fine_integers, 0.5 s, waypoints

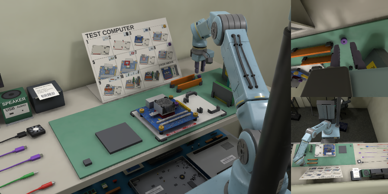R 647 -305 50, 0 0 -100, -2 -100 0, 25. Base. Camera -257 564 625, 73 -46 -50, -55 -84 -2
64714,-30540,4995,-31399,379,-76,2480,0,0,0

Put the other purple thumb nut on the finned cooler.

64559,-30838,2638,-31436,469,41,2480,2,-2,0
